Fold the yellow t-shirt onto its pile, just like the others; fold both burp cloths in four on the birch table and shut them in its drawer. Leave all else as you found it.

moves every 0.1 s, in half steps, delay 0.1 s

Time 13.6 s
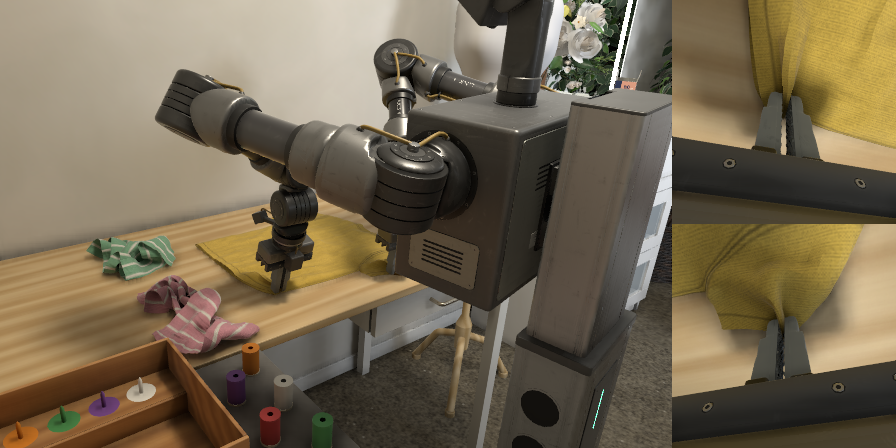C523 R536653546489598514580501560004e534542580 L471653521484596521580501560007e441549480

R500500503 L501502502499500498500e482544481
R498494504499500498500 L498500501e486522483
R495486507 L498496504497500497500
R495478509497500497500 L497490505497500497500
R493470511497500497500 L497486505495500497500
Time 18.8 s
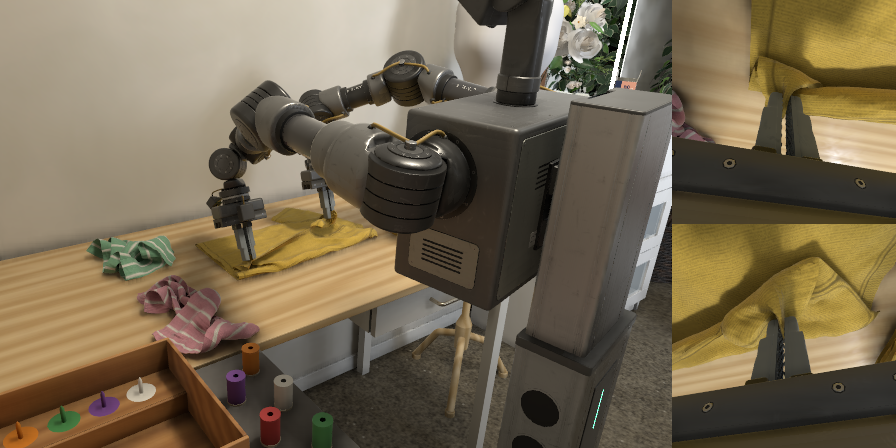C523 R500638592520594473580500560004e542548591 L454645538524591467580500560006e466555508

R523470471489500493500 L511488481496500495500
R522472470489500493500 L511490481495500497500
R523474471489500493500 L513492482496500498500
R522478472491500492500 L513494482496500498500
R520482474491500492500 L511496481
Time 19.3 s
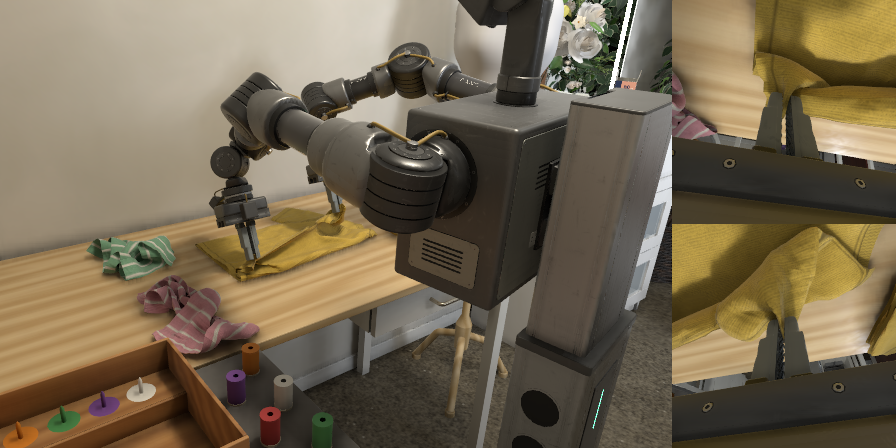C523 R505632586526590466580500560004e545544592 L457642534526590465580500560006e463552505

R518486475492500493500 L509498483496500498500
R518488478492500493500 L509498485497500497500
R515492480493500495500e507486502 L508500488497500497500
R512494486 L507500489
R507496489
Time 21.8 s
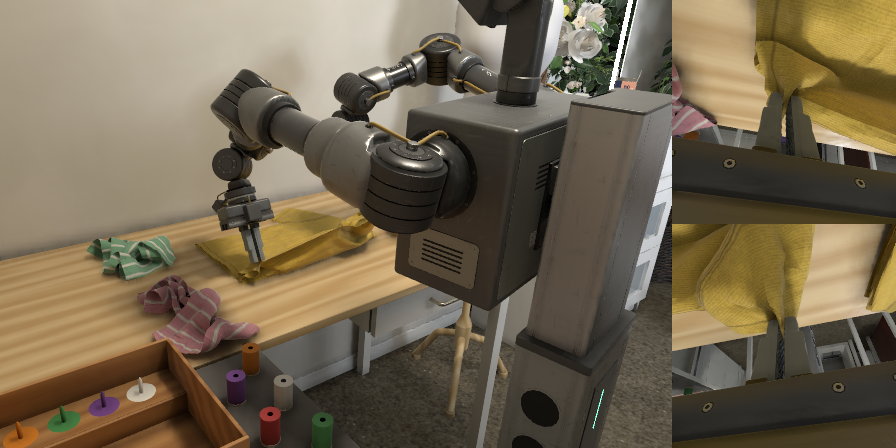C523 R524626567526590465580500560004e563539605 L460642531528588463580500560006e460551502

R517506483
R516506487
hold
R505500496501500502500
hold
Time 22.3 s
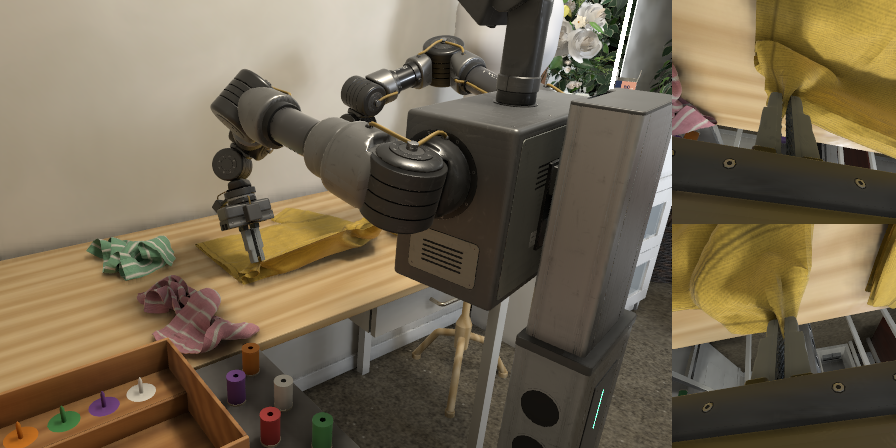C523 R527627564525591466580500560004e565540606 L460642531528588463580500560006e460551502

hold
hold
hold
hold
hold
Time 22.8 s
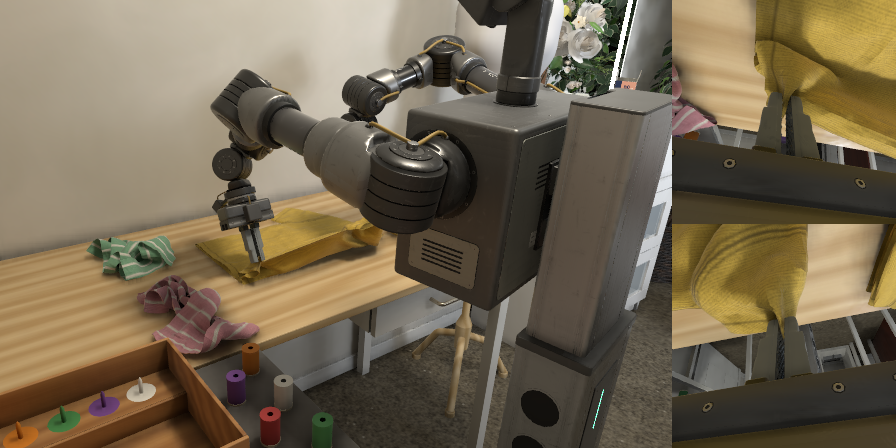C523 R527627564525591466580501560004e565540607 L460642531528588463580499560006e460551502

L499500498
hold
R502500499
R505504493503500500500
R510506487505500503500
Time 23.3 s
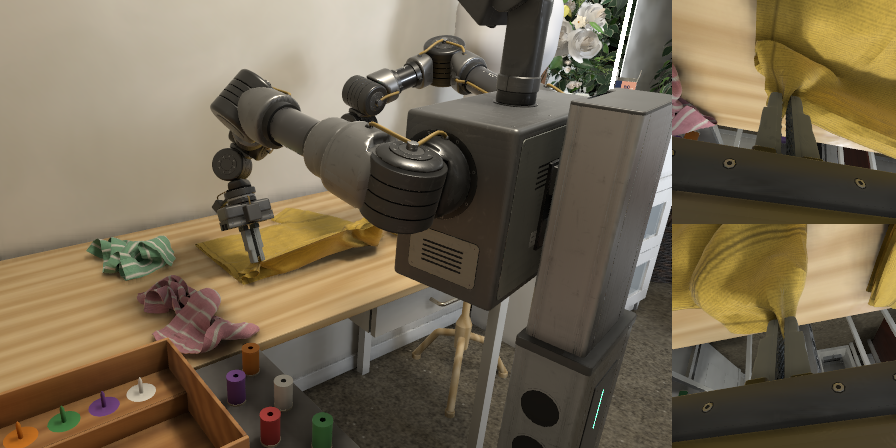C523 R527627563525591467580500560004e565540607 L460642530528588463580499560006e460551502

R513510482507500505500
R515514478509500505500
R517518476511500507500e501502502
R518522475512500508500e501500502
R517524476512500508500
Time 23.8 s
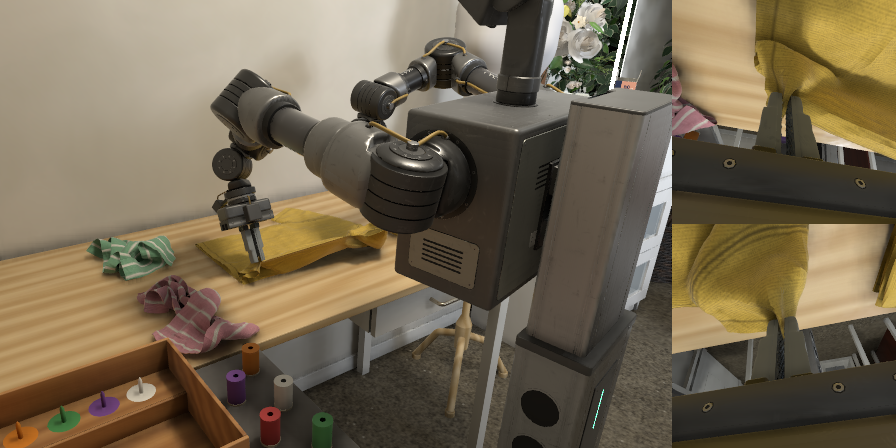C523 R531631558519595474580500560004e566541607 L460642530528588463580499560006e460551502

R517526479512500508500
R513528482511500507500
R512528486511500507500
R510524487509500505500
R508518491
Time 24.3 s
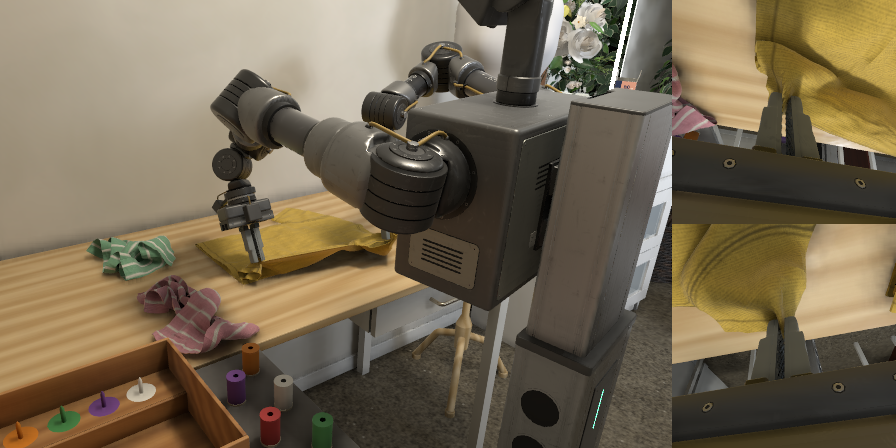C523 R534637554513597482580500560004e564544607 L460642530528588463580499560006e460551502

R505510496504500502500
hold
hold
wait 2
R505506493503500500500
R506512488504500502500
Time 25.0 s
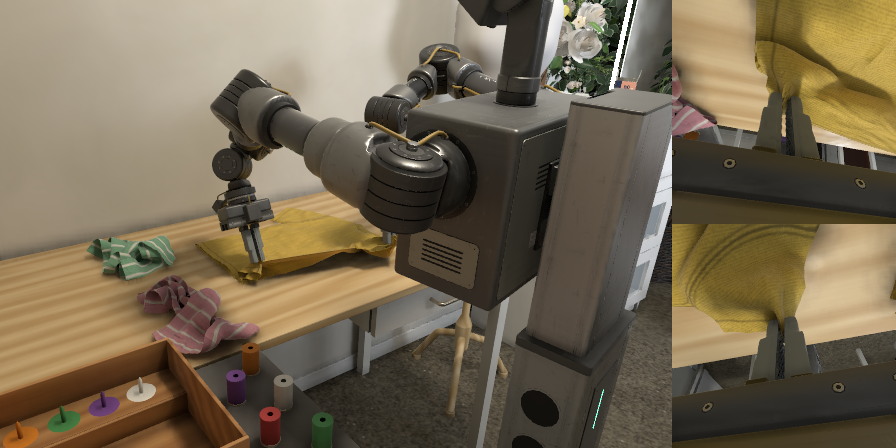C523 R534638554512598484580501560004e563545606 L460642530528588463580499560006e460551502

R509518483505500503500
R509522480508500504500
R510528477511500507500
R511530476511500507500
R510530477511500507500
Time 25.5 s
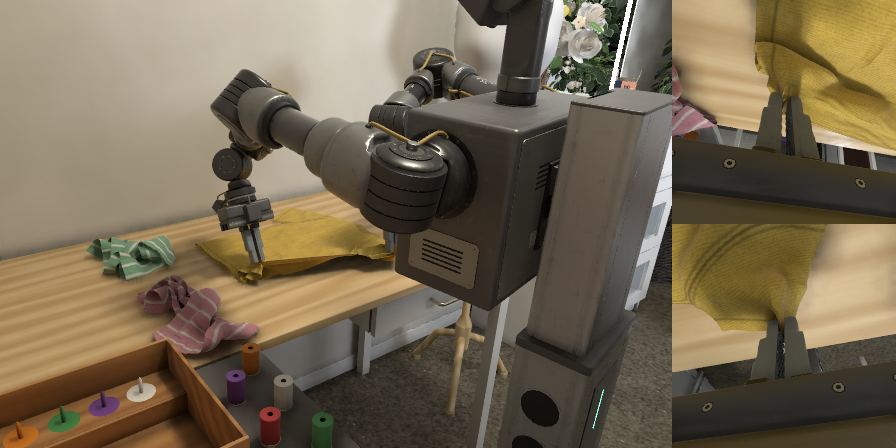C523 R536643549507599490580500560004e557549604 L460642530528588463580499560006e460551502

R507530479511500507500
R505530483511500507500
R506528488511500507500
R505522491509500505500
R504518492505500503510
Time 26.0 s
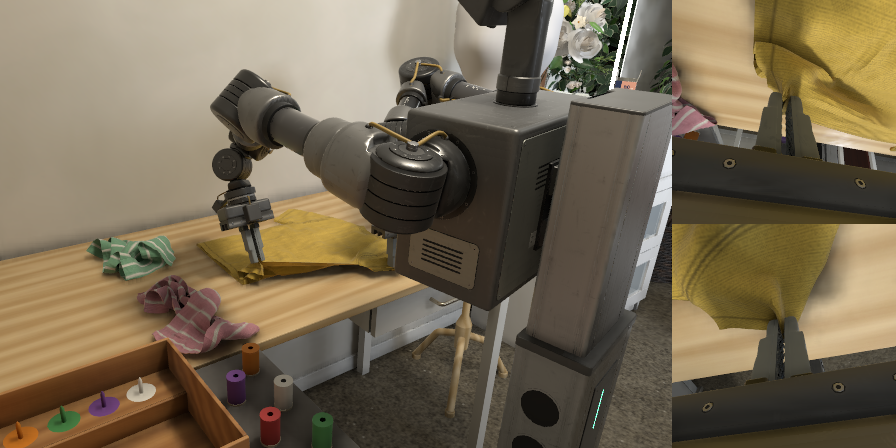C523 R537650545501600498580501560004e549554598 L460642530528588463580499560006e460551502

R502510496504500502506
hold
hold
R500500500502500499510 L500500500500500500495
hold
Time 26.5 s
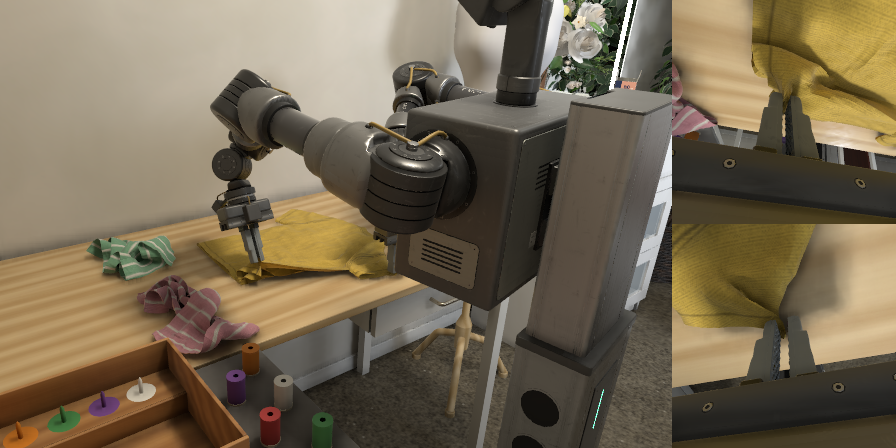C523 R537652544499600500580500560010e548555597 L459642530528588463580500560005e460551502

hold
hold
R500498500500500500510
hold
R500498500500500500510
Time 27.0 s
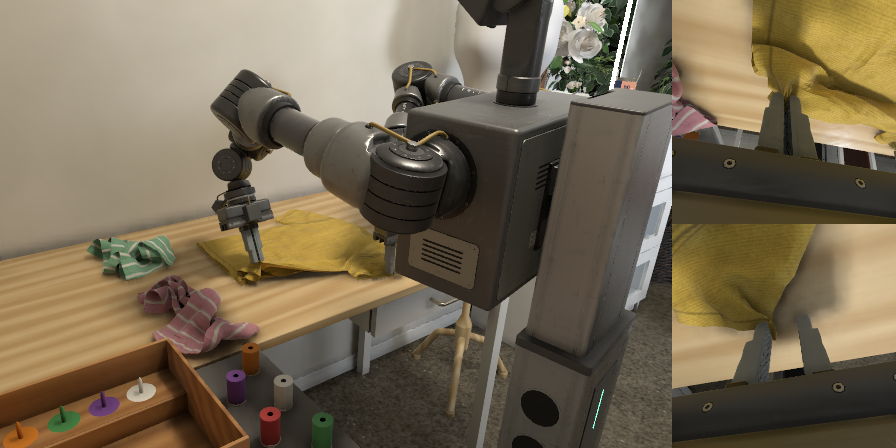C523 R537652544500600500580500560030e547555597 L459642530528588463580500560004e460551502

hold
R500496500
R503488500500506500500
R506478498500510500500
R507474497500512500500
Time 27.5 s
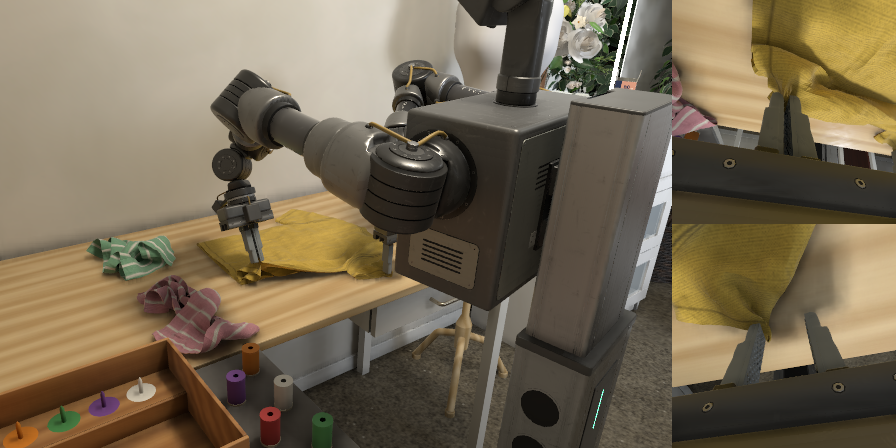C523 R537650544500600501581500559040e548553597 L459642530528588463580500560004e460551502

R507474497500514500500
R504480499500520500500
R502486499500528500500e502480499
R502492499499534498500e502484499
R502494499499538498500
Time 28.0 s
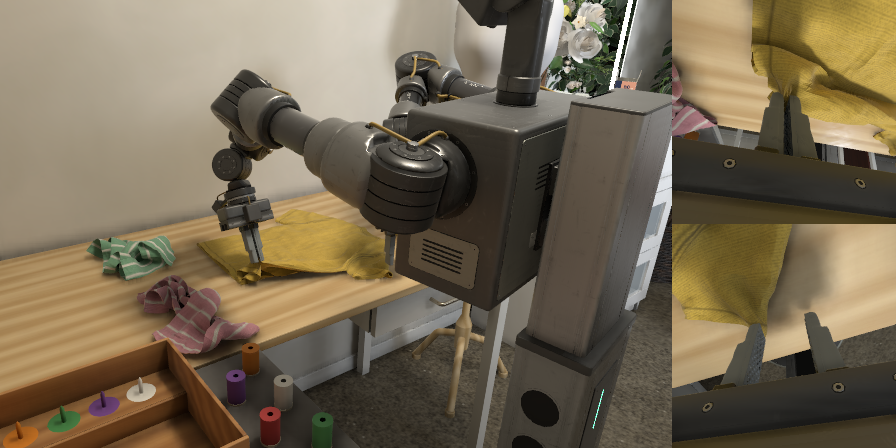C523 R539645544500600500590500544040e548548596 L459642530528588463580500560004e460551502

R503494500500540500500
R503494500500540500500
R503494500500540500500
R502496499500542500500
R502496499500544500500
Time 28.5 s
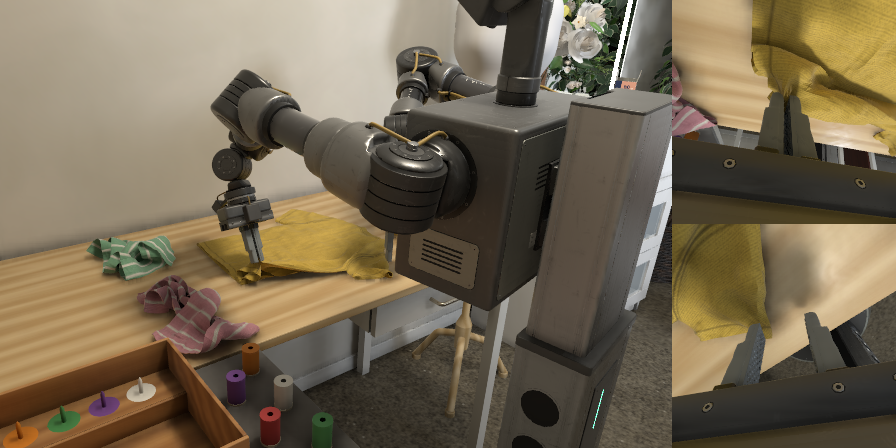C523 R539644544500600500599500513040e548546596 L459642530528588463580500560004e460551502

R502496499500544500497
R502498499500544500500
R503500500500544500500
R503500500500544500500e499492498
R503500500500544500500
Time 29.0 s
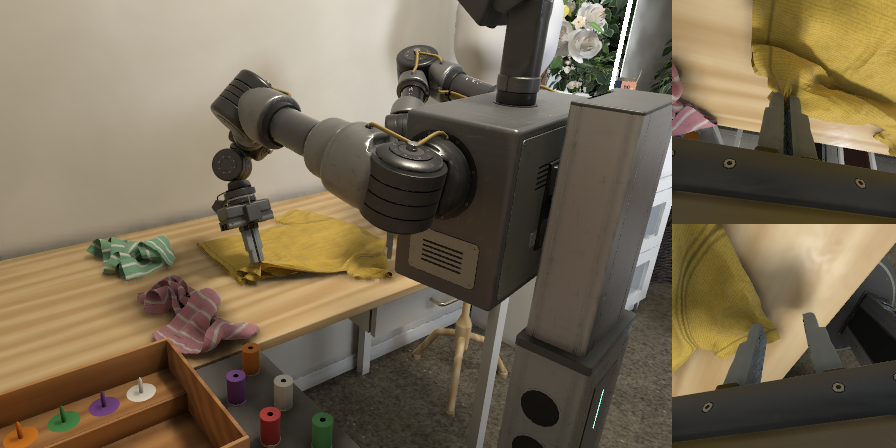C523 R540644544500600500597500476037e548545596 L459642530528588463580500560004e460551502

R502500499500544500500
R502502499500544500500
R501504502500542500500
R501504502500540500500
R501504502500540500500
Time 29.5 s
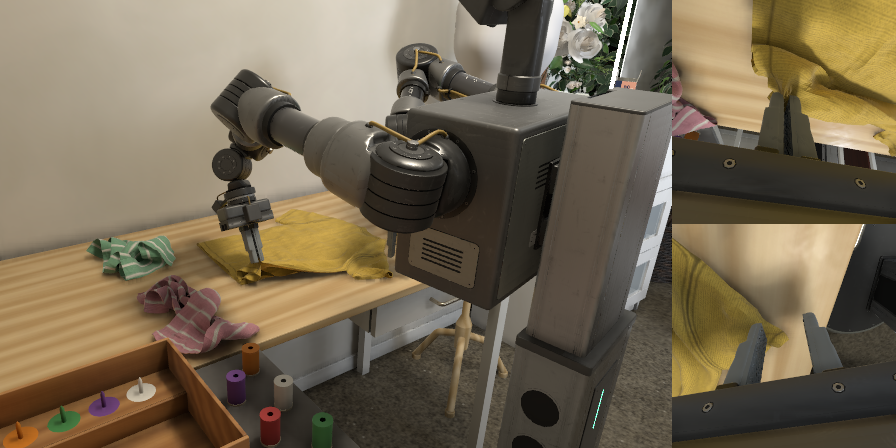C523 R540644544500600500582500443037e548545596 L459642530528588463580500560004e460551502

R503504500500538500500
R503504500500536500500
R502504499500532500500
R500504500500522500500
hold
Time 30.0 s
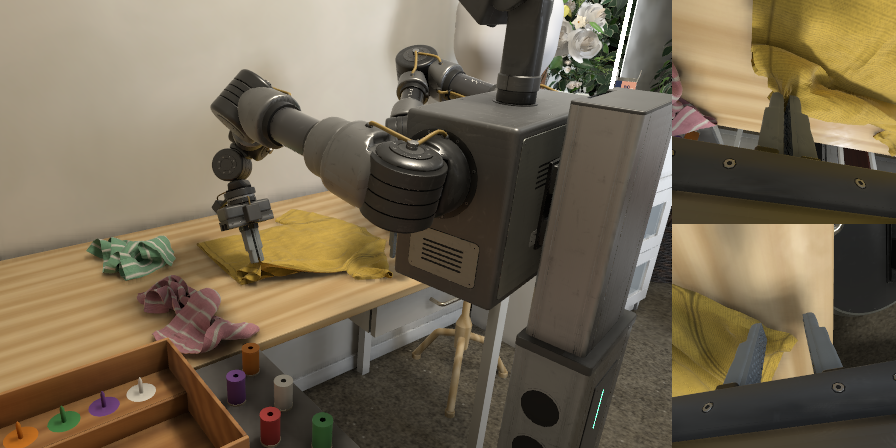C523 R540645544500600500562500421037e548546596 L459642530528588463580500560004e460551502

R500500500
hold
hold
L504500492503500503500
L507500487507500505500
L511500481512500508500
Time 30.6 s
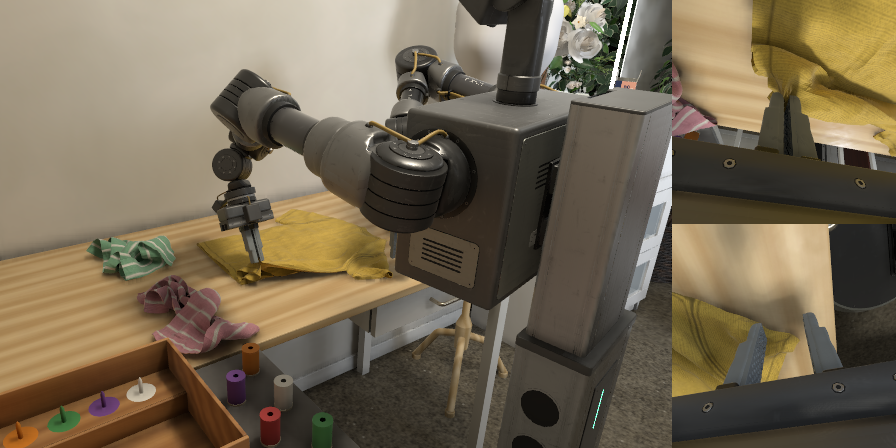C523 R540645544500600500560500420037e548546596 L460642530527589463580500560004e457550500

L512502477516500510500
L516504475518500513500
L517508473520500515500
L519512472522500515500
L517518471522500515500
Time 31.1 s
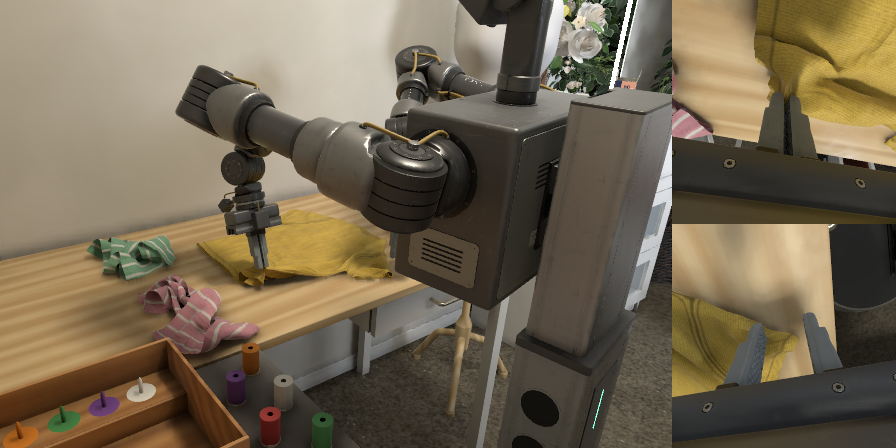C523 R540645544500600500560500420037e548546596 L463643524517595476580501560004e444547485

L516522472522500515500
L516524475522500515500
L514524479520500515500
L513524482517500512500
L509522485513500510500
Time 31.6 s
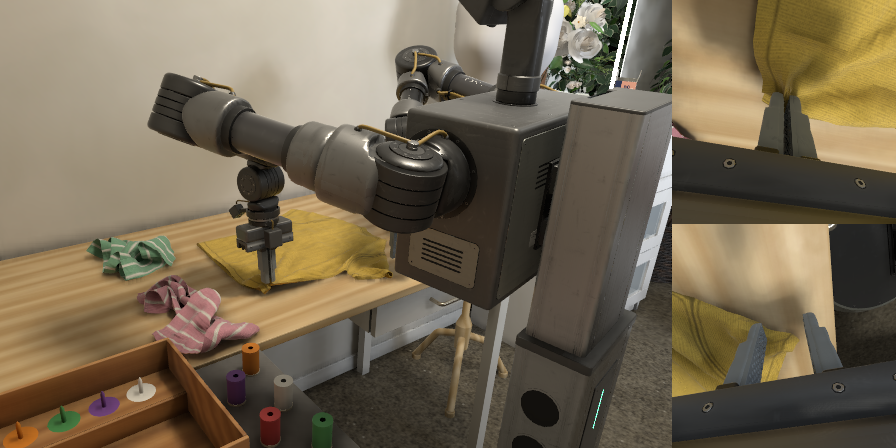C523 R540645544500600500560500420037e548546596 L467649518504600494580500560004e438550475

L507520489511500507510
L502512493507500505506
L501506494504500502512
L497500497
L497498497500500500521
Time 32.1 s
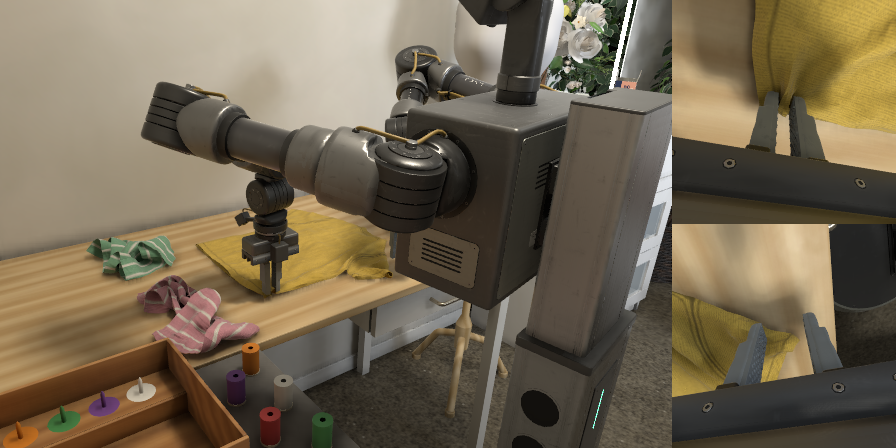C523 R540645544500600500560500420037e548546596 L468652516500600501580500560011e437552473

L497498497
L497498497500500500510
L497500497
L496498498500498500500
L499488498500496500500
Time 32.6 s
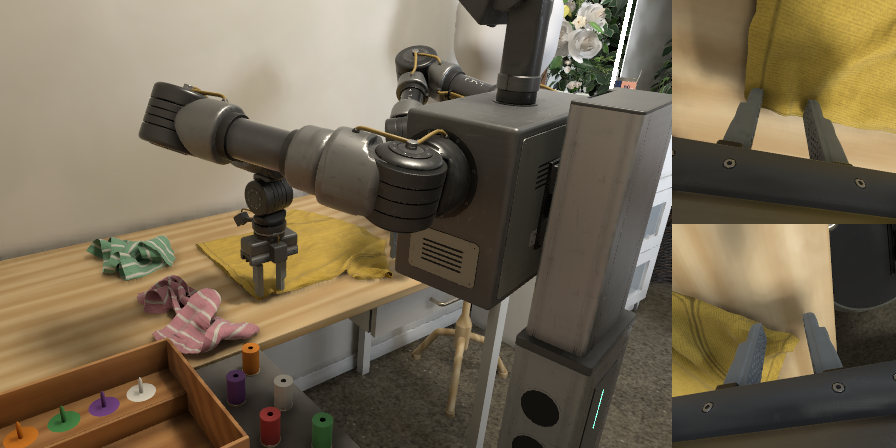C523 R540645544500600500560500420037e548546596 L467652515500600501580500560040e436551472

L499478498500492500500
L500470500500490500500
L500472500500488500500
L500478500500480500500e504478499
L499486498499472498500e502488499
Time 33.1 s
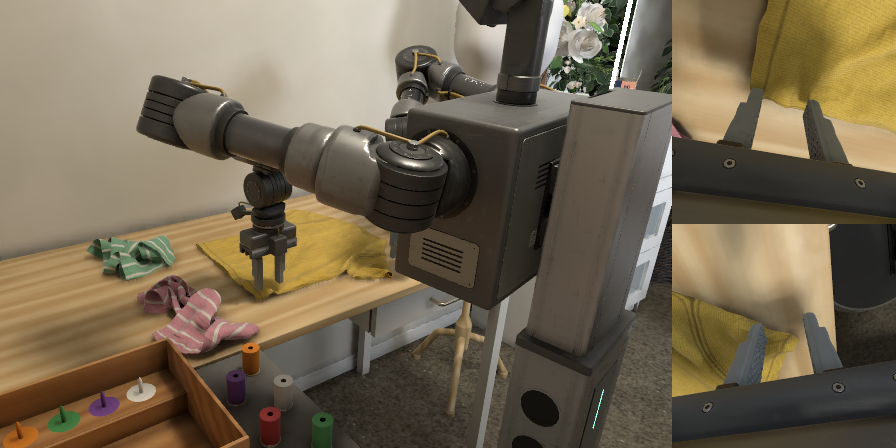C523 R540645544500600500560500420037e548546596 L467647515500600501575500566040e436547471

L497492500499466498500e500494497
L497494500500464500500
L496496498500462500500
L496492498500462500500
R497500500 L494494499500460500500
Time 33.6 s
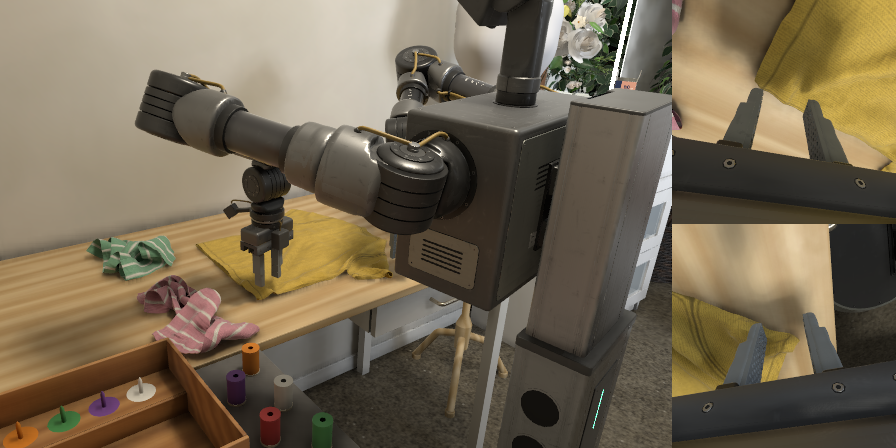C523 R540645544500600500560500420037e548546596 L466645515500600500553500585040e436547470

R494500499 L497494500498460501500
R492500496 L497496500500458500500
R490498498 L496496498500456500497
R489498496 L495498497500456500500
R486498496e495492497 L496498498500456500500
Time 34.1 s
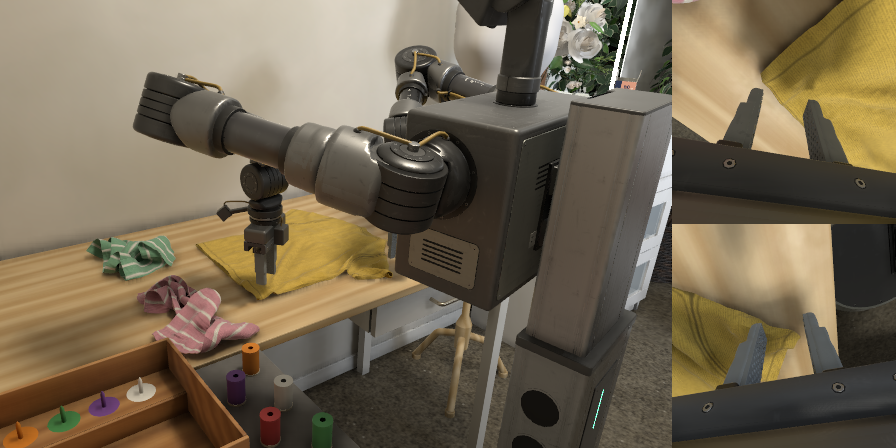C523 R539645544500600500560500420037e547546595 L465643515500600500521500598040e435547469

R486498496e493492495 L496500501500456500500
R485498497e492494491 L494500499500456500500
R483500495e493498495 L494500499500458500500
R483500495e493498495 L496500498500458500500
R483498495 L496502498500460500500
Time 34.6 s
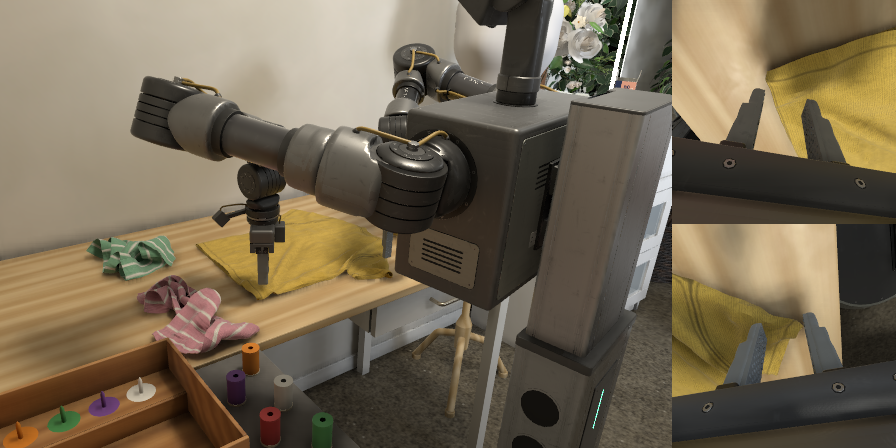C523 R535645543500600500560500420037e546545594 L464643515500600500485500599037e435549468

R486498496 L496502498500460500500
R489500496 L494504499500462500500
R489500496 L494504499500464500500
R490500498 L496504498500464500500
R492498499 L497504500500468500500e500500500
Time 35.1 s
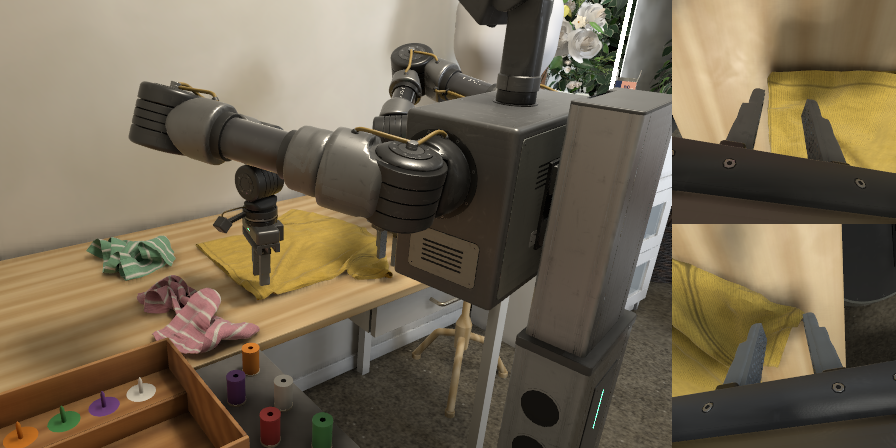C523 R532645542500600500560500420037e544544592 L463644514500600500455500589037e434551467

L497502500500478500500
hold
hold
hold
R499504498 L500504500
R499508498 L501508502501500502497
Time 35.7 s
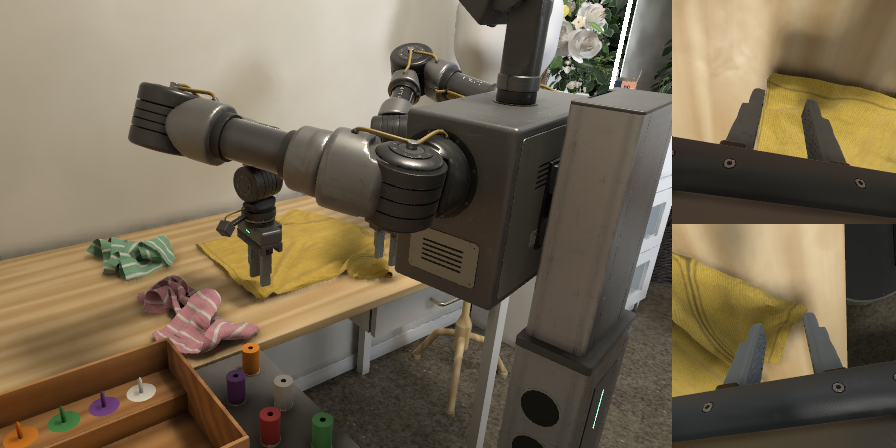C523 R531644542500600500560500420037e544544592 L462645514500600500444500583037e434550467

R499516498501500502500 L503516500
R497522500 L503522500503500503500
R496528498501500502500 L503526500504500502500
R496530498501500502500 L503528500504498502500
R497528497504500502500 L503528500504498502500
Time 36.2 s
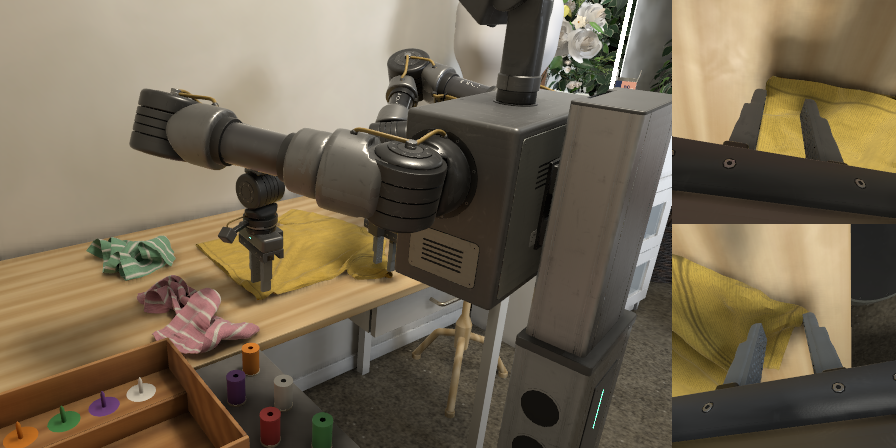C523 R530649541499600501560501420037e542550591 L463649514499600502444497583034e434554467

R497526497 L503526500
R497520497 L503520500503500503500
R497514500501500502500 L503514500501500502497
L501508502
hold
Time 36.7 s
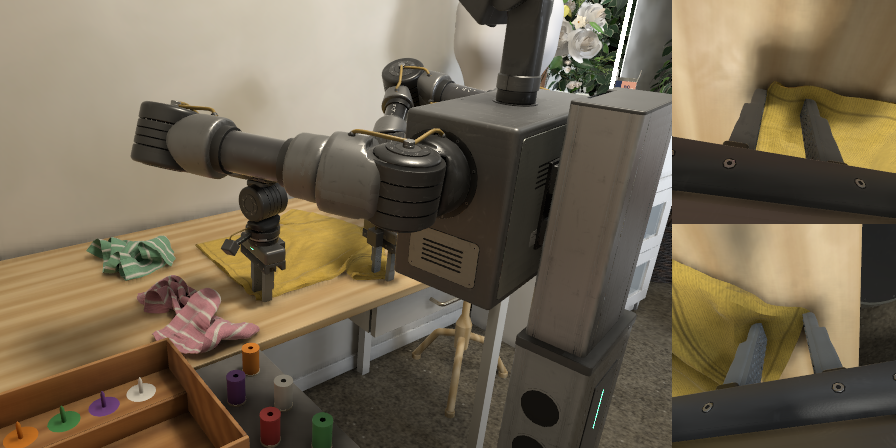C523 R530653541498600503560504420037e540553590 L464654515497600504443495582034e434557468

hold
hold
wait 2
R498506501500500500493 L498506501500498500496
R497506503500500500490 L497506503500498500490
R495508504 L495506504500500500500
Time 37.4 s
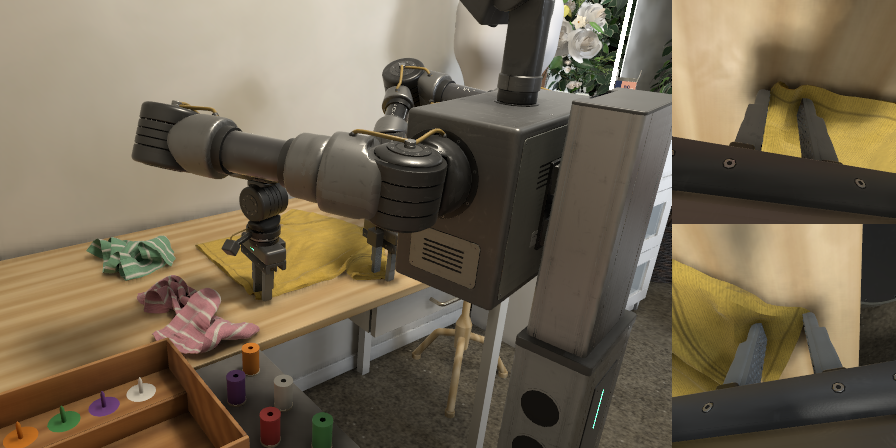C523 R530653541498600503560503420028e540553590 L463654515497600504442494582022e434558468

R495506507500500503491 L495506504500500500496
R495506507 L495506504
R495506507500500500496 L495506504499500498495
R495506507 L495506504
R495506507500500500494 L495506504499500498496
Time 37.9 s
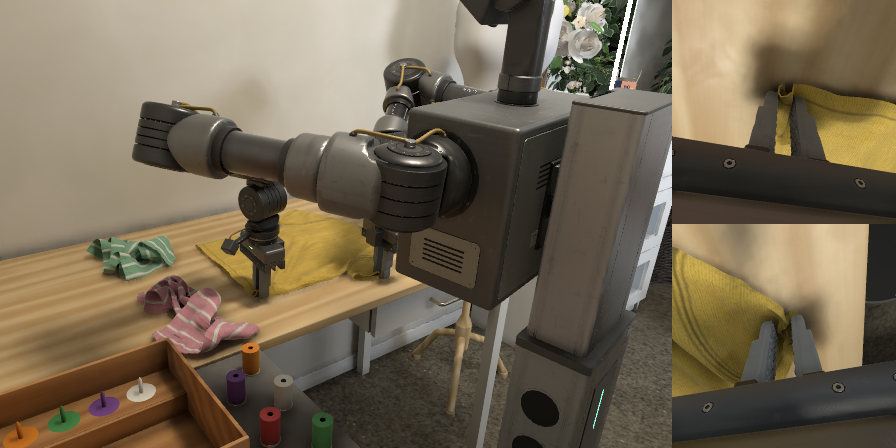C523 R529653542498600503561503420016e541553591 L463654516497600505443495582013e434558468

R495506507 L495506504
R497506505500502500497 L495506504498500501497
R495508507 L495506504
R495508507 L495506504
R495506507 L495506507
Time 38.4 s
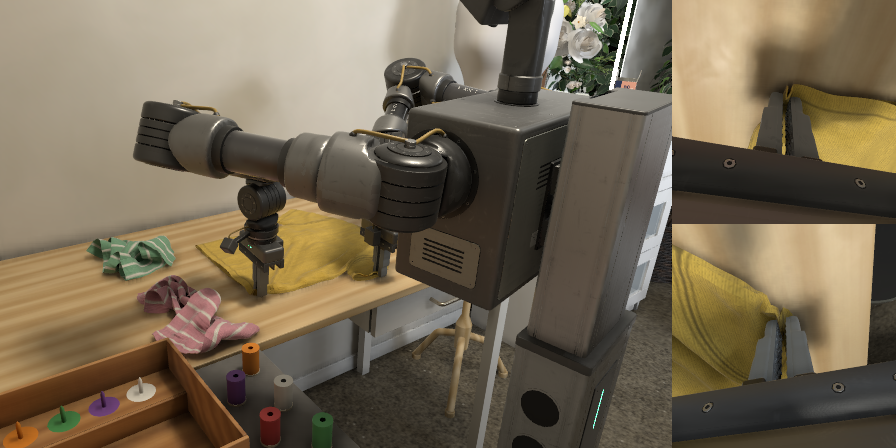C523 R528653543498600503560503420007e542553591 L462654516496600504443494582005e434558469

R495508507
hold
L497506503
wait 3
R498498507 L498504501499500498500
R496488508499500498500 L497500503497500497500
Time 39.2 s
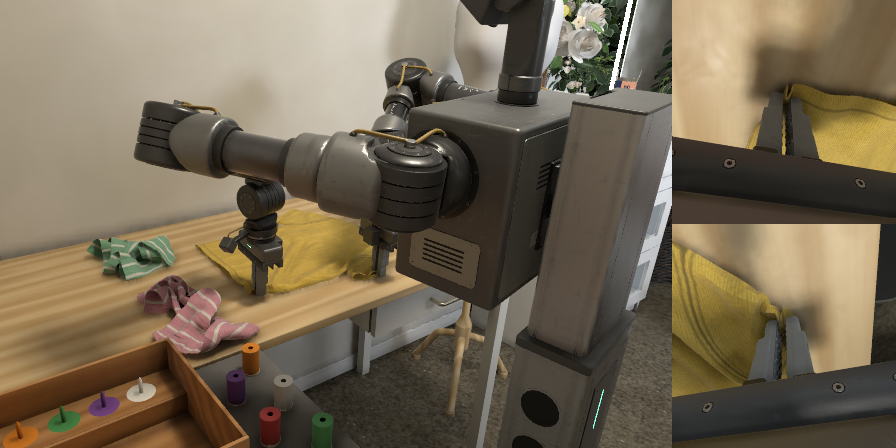C523 R528653543498600503560503420007e542553592 L462654517496600504443494582005e434558469

R494478512496500498495 L497496505
R494468512496500498500 L497492505497500497500
R491460515496500498500 L497486505495500497500
R490456516497500497500e520456509 L497482505495500497500
R488452523495500497500e530456515 L496482508493500495500
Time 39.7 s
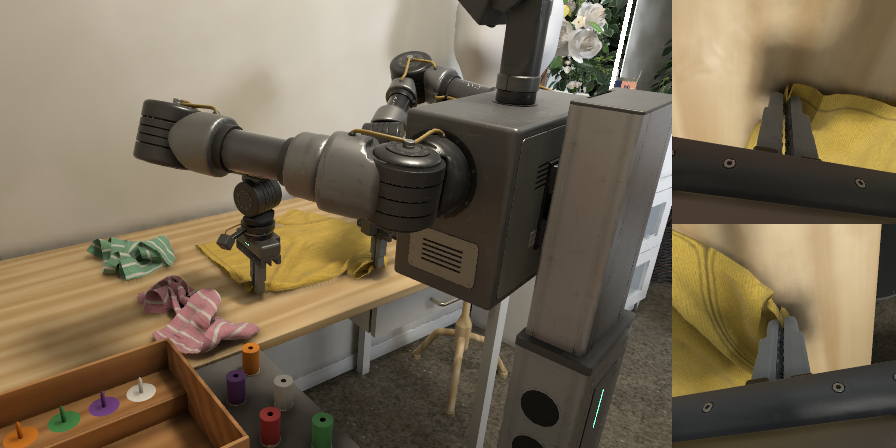C523 R526647546499600500560500420003e547546595 L461652518499600501443498582005e435556470

R487450526493500495500e532454515 L495482509493500495500
R484448531493500495500 L493480511493500495500
R482448535493500495500 L492480512493500495500
R478448540493502495500 L492480512492500493500
R478452543493502495500 L490482513491500495500
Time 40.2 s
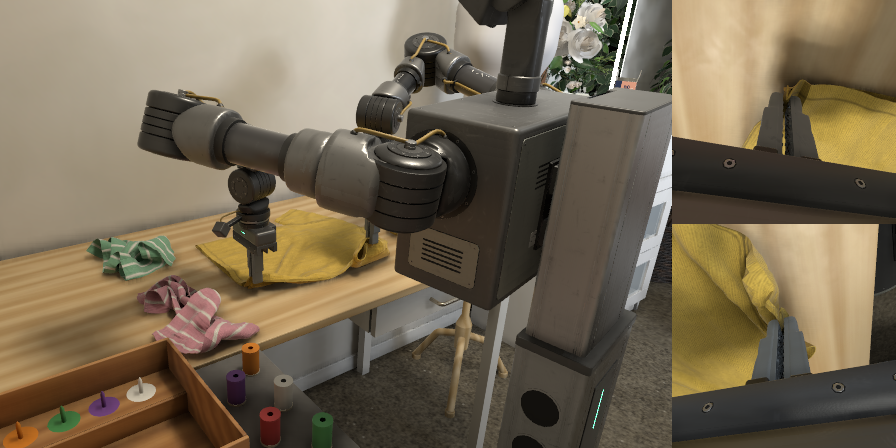C523 R523635553503600495560494420003e555536599 L459647521503600496443505582005e436553472

R475456548493502495500 L490484516491500495500e514480524
R474464551492500493500 L488486517491500495500e517472525
R471472557492500493500 L488486520492500493500e521474529
R471482557492500493500 L487490518489500493500e520482528
R469490558493502495500 L487492518491500492500e522492534
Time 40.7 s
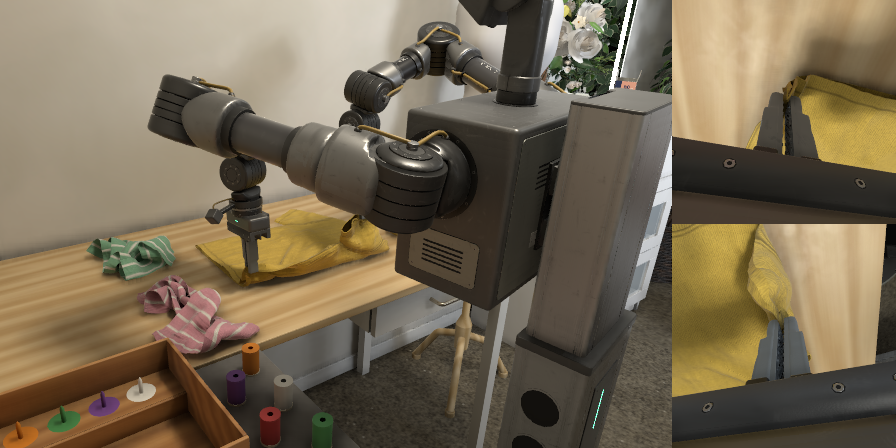C523 R516626565508599489559486420003e560532601 L457644524509599489443514581005e440548479

R469500558493502495500 L487498518492500493500
R471510557493500495500 L487500518492500493500
R471520554492500493500 L488504517491500495500
R473530550492500493500 L490506516491500495500
R476536547493502495500 L490510516491500495500
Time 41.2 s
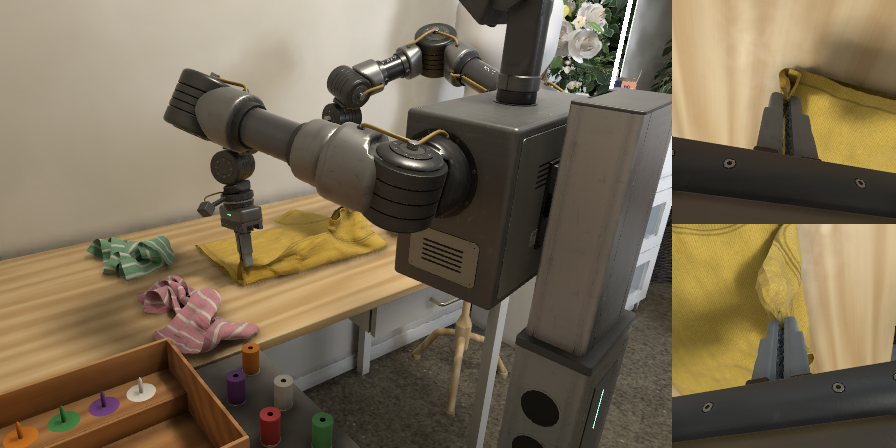C523 R509627578513597482557478421003e556536600 L453643529514597481444524579005e446549487

R478540543495502497500 L491512515492500493500
R480544539495500497500 L492512512493500495500
R483546534493500495500 L492512509493500495500
R484546528496500495500 L492514509493500495500
R486544524496500495500 L495514509493500495500
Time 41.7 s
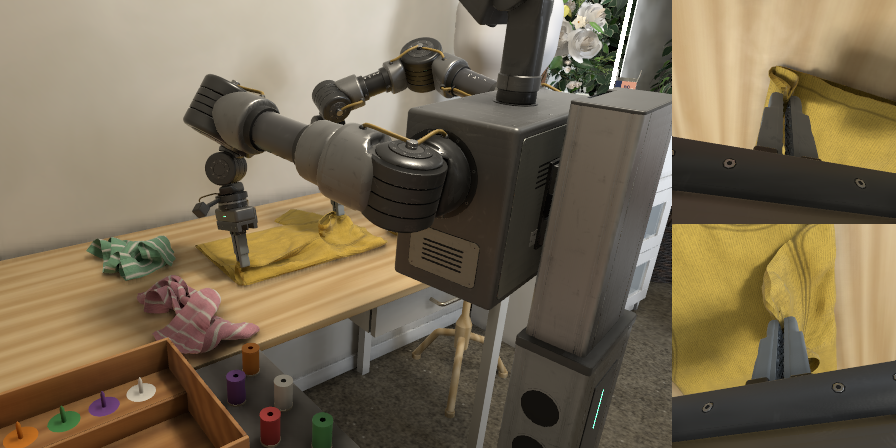C523 R504637588517596477555471422003e549545596 L451646532519595475445531578005e452553495

R488542520497500497500 L496512508495500497500
R493540516496502498500 L498512504495500497500
R494534515496502498500 L497510503496500498500
R496528511 L497508503496500498500
R496524508497500497500 L498506504
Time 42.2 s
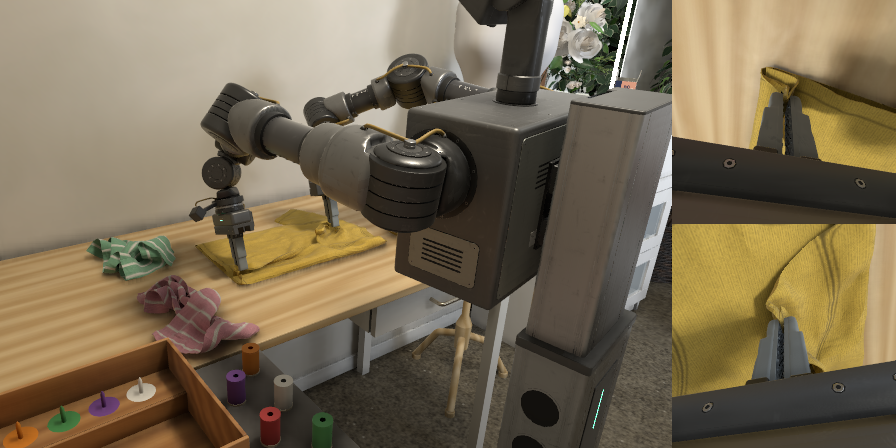C523 R501646592519594473554467423003e543553593 L450649533522593471447536576005e457557500

hold
hold
R500500500
hold
hold
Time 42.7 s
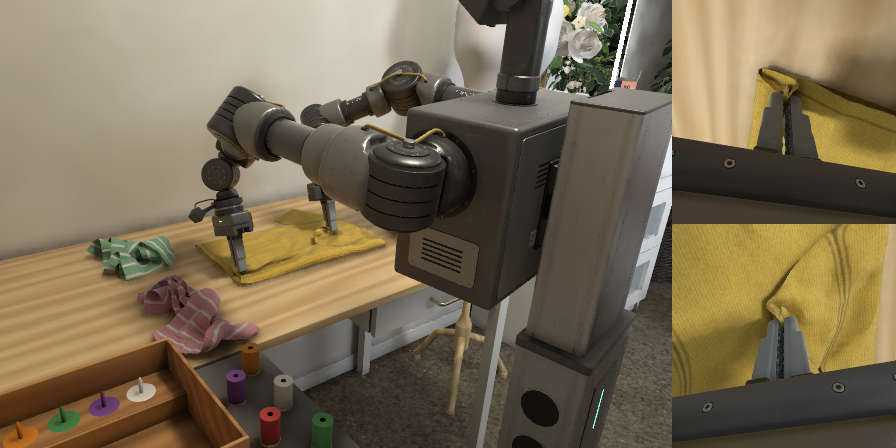C523 R501649593520594473554466423003e542555591 L450649534522593471447537576005e458558501

hold
hold
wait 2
L500500500499500498500
R500500500500500500510 L500500500499500498505
R497500503500500500506 L498500504
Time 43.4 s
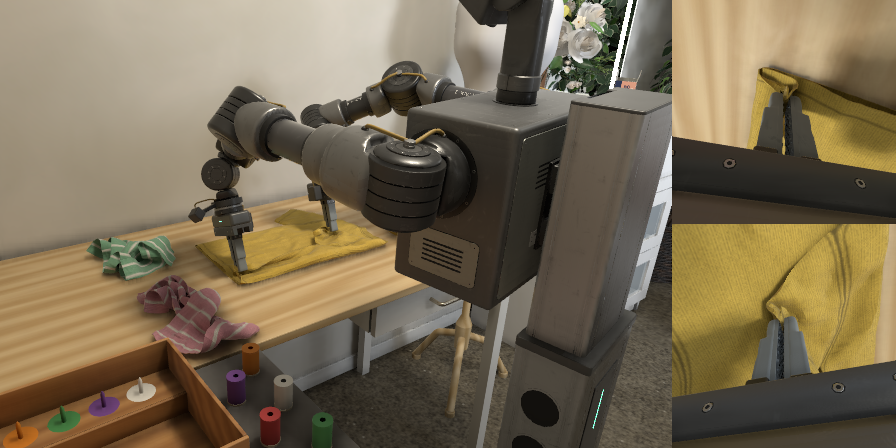C523 R501649593520594473554466423003e542555591 L450650534523593470447538576005e459558502

R497498505500500500514 L497498505500500500513
R497498505 L497498505
R497498505500500500516 L495498507500500500509
R495498507 L495500507
R495498507500500500509 L495500507500500500508
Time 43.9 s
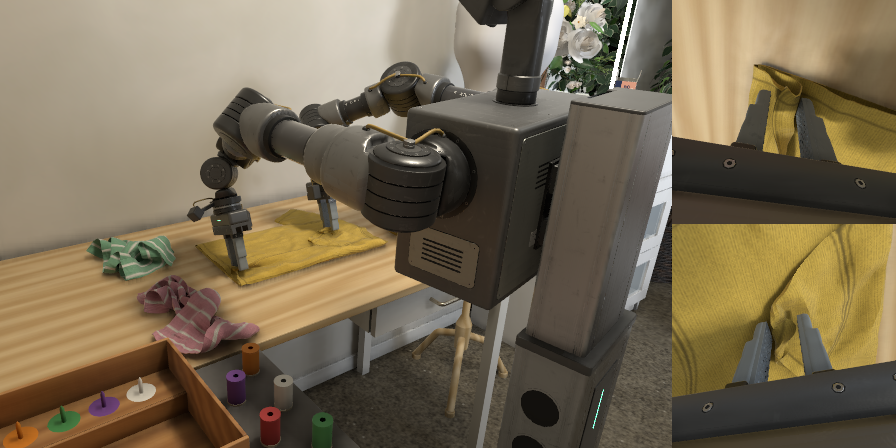C523 R500649594520594473554466423026e540555590 L449649535523593470447538576027e461559504

R495498507 L497498505
R497496505501500502500 L497494505503500503500
R495488507505500503500 L495486507507500505500
R495474509511500507500 L492476506512500508500
R492462509516500510500 L490464510517500512500
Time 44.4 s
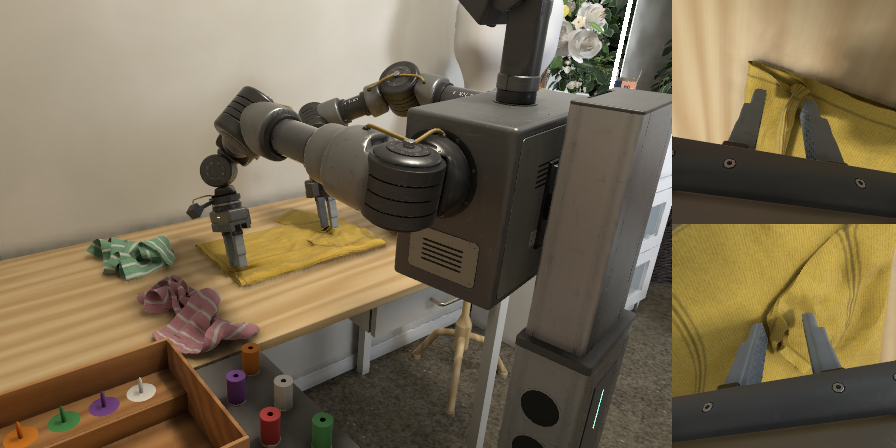C523 R499646596518595475554469422035e541553591 L448647537520594473446533577035e459557502

R490454513520500515500 L490456513521500517500
R487448516521500517500 L488448517525500518500
R488446517522500518500 L488446517525500518500
R488448514521500517500 L490448516524500517500e467446447
R490456513520500515500 L490454513520500515500e477458459
